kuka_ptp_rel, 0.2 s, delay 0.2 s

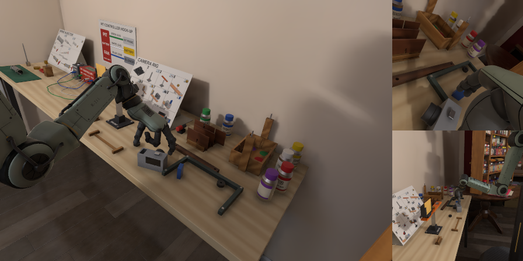R joints -62 7 105 -38 -105 73, 395 342 899, 0 0 -100, 92 -40 0, 115, tips 19 -13 147, 31 125 149, 9 126 149, -13 49 79. Torso joints 719. Base. Camera 405 -323 1354, 18 85 -50, 98 -15 11

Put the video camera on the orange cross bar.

PTP_REL {A1 -0.07, A2 -0.11, A3 -0.37, A4 0.07, A5 0.34, A6 0.37}
